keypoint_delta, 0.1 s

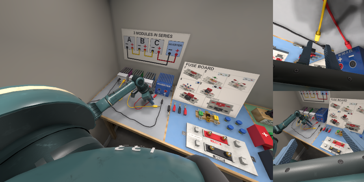R 404 86 -64, -26 40 88, 96 2 28, 110. L 113 500 430, 51 86 -1, 4 -1 100, 30. Base. Head 34 43. Camera 566, 0 68 73, 100 0 0

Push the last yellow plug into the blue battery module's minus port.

R500500500 L503503499499501501500501501 B500500500
